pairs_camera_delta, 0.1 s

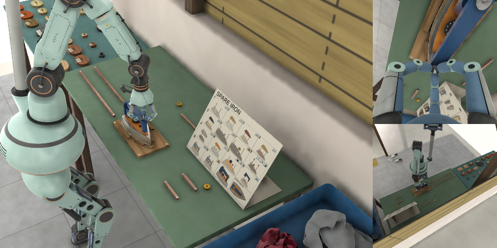R -175 -22 1804, 0 78 63, 86 -32 40, 13, tips 0 -15 132, 13 7 133, -12 7 133. Base. Camera 1246, 0 -78 -63

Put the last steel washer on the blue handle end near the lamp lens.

position x=+0 y=+0 z=+0 rotation rx=+0.0 ry=+0.1 rz=-0.1 grip=-13 thumb thumb_x=+0 thumb_y=+2 thumb_z=-2 index index_x=-3 index_y=-2 index_z=-3 middle middle_x=+4 middle_y=-2 middle_z=-3 | base forward=+0 left=+0 turn_left=+0.0
